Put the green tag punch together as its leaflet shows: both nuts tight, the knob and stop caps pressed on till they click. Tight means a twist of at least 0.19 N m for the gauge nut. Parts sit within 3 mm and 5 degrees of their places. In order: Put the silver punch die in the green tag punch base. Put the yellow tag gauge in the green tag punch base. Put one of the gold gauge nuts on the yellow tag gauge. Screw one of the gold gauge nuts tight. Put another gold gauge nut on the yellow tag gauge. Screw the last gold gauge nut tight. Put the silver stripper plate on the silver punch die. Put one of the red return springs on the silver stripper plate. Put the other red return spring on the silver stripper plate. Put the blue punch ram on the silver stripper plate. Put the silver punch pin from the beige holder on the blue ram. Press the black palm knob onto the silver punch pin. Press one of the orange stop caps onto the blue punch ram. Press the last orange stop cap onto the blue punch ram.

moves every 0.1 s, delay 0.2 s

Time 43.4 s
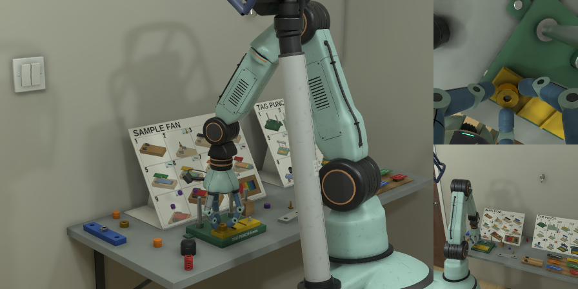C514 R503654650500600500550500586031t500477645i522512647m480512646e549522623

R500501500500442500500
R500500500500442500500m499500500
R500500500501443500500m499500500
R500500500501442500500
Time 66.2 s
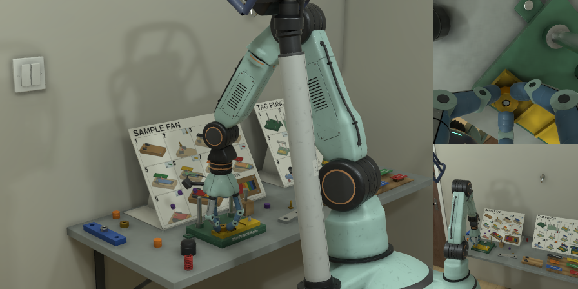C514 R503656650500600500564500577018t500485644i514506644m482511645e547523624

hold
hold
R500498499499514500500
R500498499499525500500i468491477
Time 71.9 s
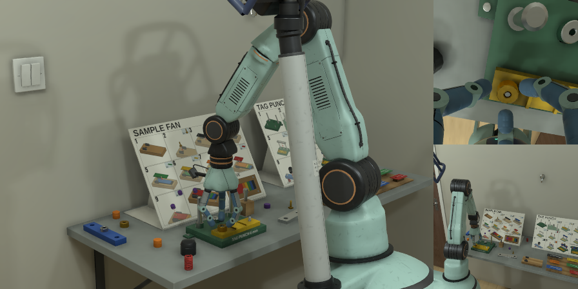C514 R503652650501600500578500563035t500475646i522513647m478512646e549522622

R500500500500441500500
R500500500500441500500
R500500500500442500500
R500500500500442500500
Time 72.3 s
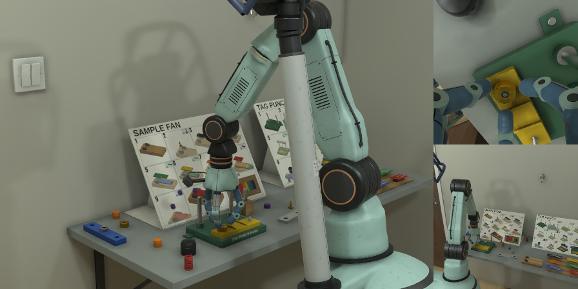C514 R503652650500600500502500600035t500475646i522513647m478512646e549522622

R500500500500441500500
R500500500501442500500
R500500500501446500500
R500500500500466500500
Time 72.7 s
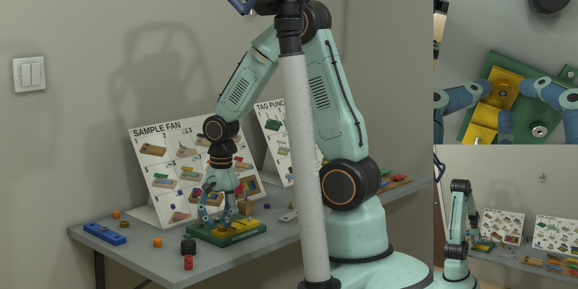C514 R503652650500600500425500566035t500475646i522513647m478512646e550521622

R500500500500487500500
hold
hold
R500504500
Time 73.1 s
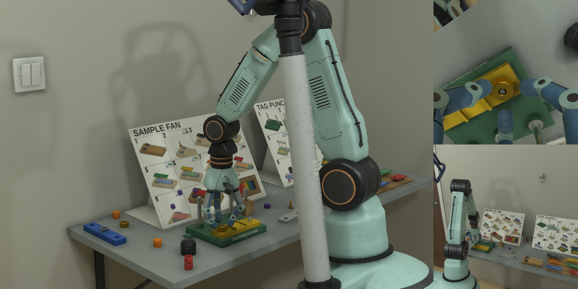C514 R503652650500600500404500529035t500475646i522513647m478512646e550521622

R500507500
R500508500
R500507500
R500504500
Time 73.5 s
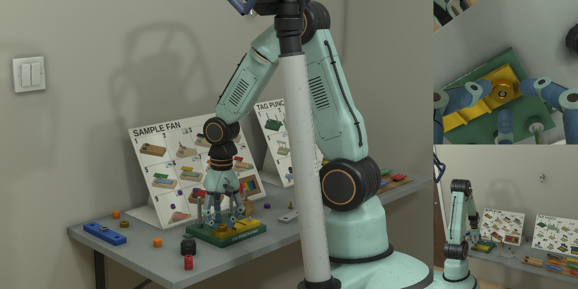C514 R503654650500600500405500530035t500475646i522513647m478512646e548522623

hold
hold
Rt500506500i494497500m505498500
Rt500512500i489494500m510494500
Rm510494500
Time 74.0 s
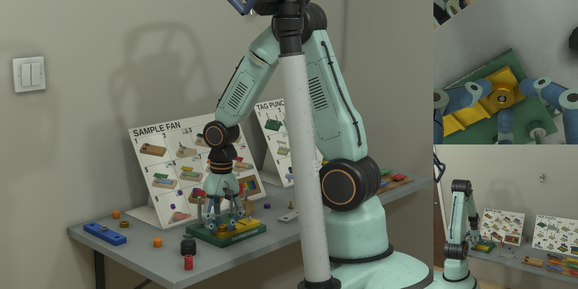C514 R503656650500600500405500530035t500475646i522513647m478512646e547523624

Rt500505496i493496495m506496496
Rt500516490i482490486m519489486
Rt500526482i471483474m530482474
R499500500500502500500t500528482m531482474
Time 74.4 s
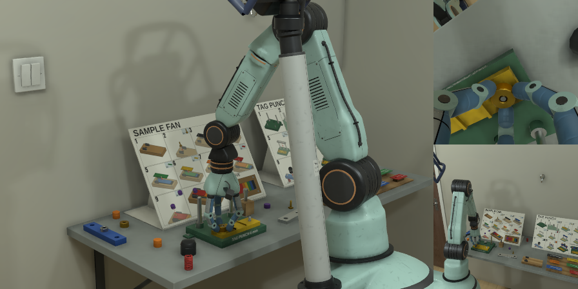C514 R503656650500600500405500530021t500479647i514508646m484510647e547523624

R500499500500513500500m529481475
R499499501500523500500m527480476
R499498501500517500500m525478477
R499498500m523477478
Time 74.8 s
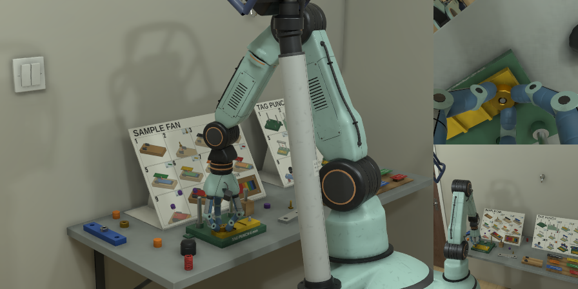C514 R503656650500600500409500542018t500481645i513507644m489512644e547523624

hold
Rt500527484i470487478m521475479
R499498500500503501500
R499498500500514501500i470488478m521474479
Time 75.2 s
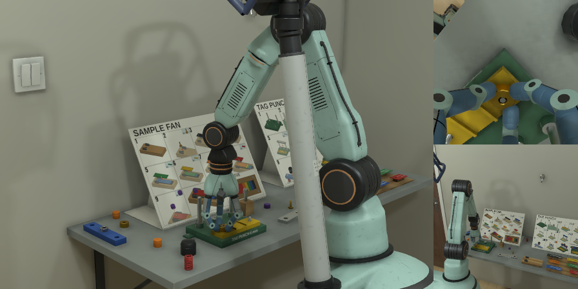C514 R503656650501600500414501550018t500480645i514505644m490512643e546523624

R499498500500523500500
R500498500500518500500t500528483i470489478m520472478
R501499501i472492480m521470476
hold
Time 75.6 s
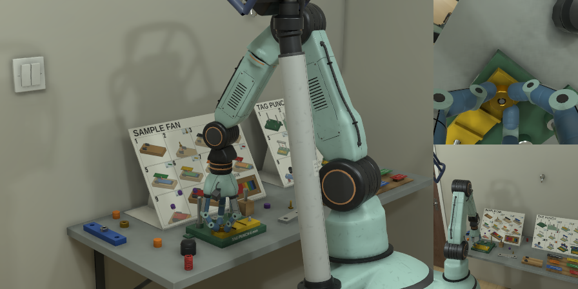C514 R503656650501600500426501567017t500480645i512503643m490513644e546523624

Ri472494481m520469476
R501498501500502500500
R501498501500513500500t501528482i472495481m519467475
R501499501500523500500
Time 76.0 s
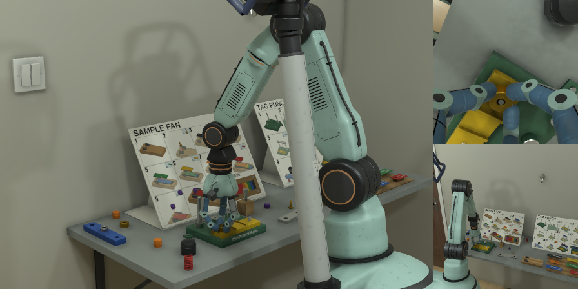C514 R503656650501600500429500570017t500480645i512502643m490513644e546523624

R502498501500518500500t501529482i472497482m518465475
R502498501
Rt501528483i474500484m517463474
Rt501528482i475501485m517462473
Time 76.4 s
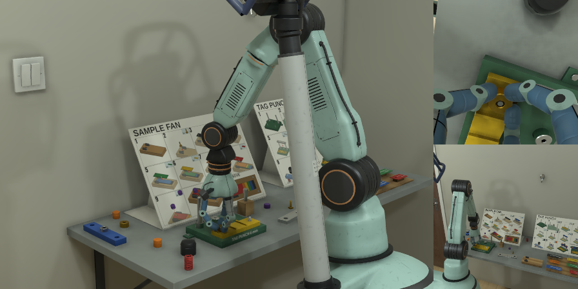C514 R502656650501600500446500584014t500482644i510501642m491514643e546523624

R504498501500503500500
R504498501500514500500t501527483i477500486m516461473
R505499501499523500500t501528482i480496487
R505499501499517500500t501529481i481496488m513462475
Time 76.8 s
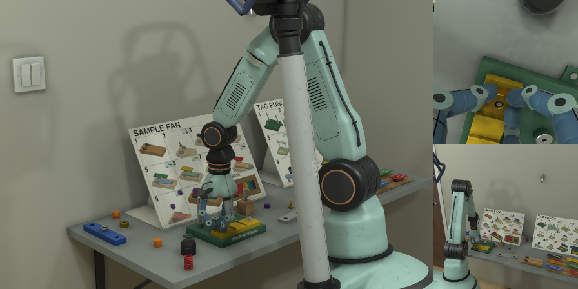C514 R502656650500600500454500589012t500482644i506506641m493514642e546523624

Rt500524486i479487481m514481485
hold
R508501502500500499500t500517490i481492483m513483486
hold
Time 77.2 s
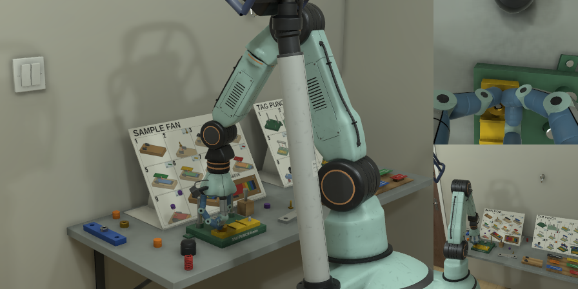C514 R501656649499600500468500595000t500489641i506497639m501506637e547523624

hold
Ri480495484m511487488
R507501503t500509494i488500492m503492495
R507496503t500494501i506510503m486502505
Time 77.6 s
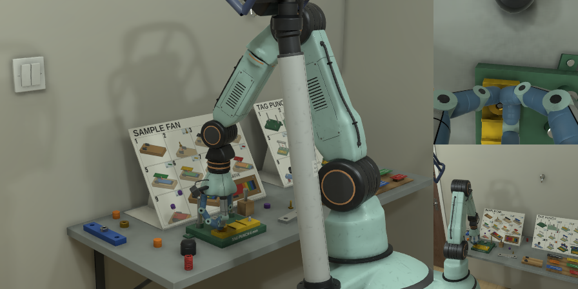C514 R501655649499600500469500595001t500488642i506497639m501506637e547523624

R507488503500496499500t500481504i520518507m472510509
R505474502500490500500t500479505i521519507m473512509
R500465500500485500500m481509506
R492463498501482499500t500494501i508506502m491504502
R484466497500481499500t500499500i502502500
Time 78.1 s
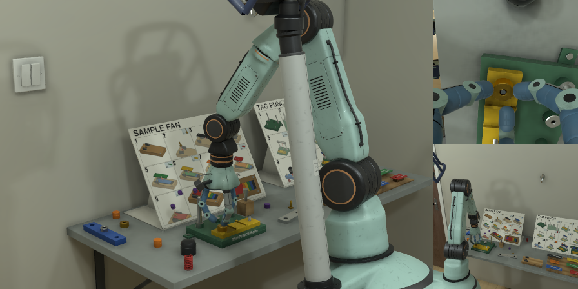C514 R503648650499600499459500591041t500469646i524513646m477515646e554520619

R472477497500481499500
R462491496500481500500
R459504495500480500500
R460513495500481500500
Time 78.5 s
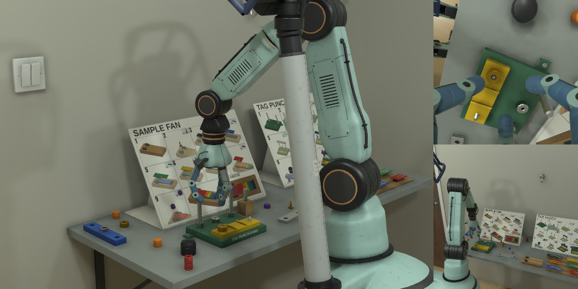C514 R494635649500600500435500576050t500466647i528516646m471517647e553520618

R463521496500481500500
R466526496500481501500
R468530496500481501500
R469530498500482501500
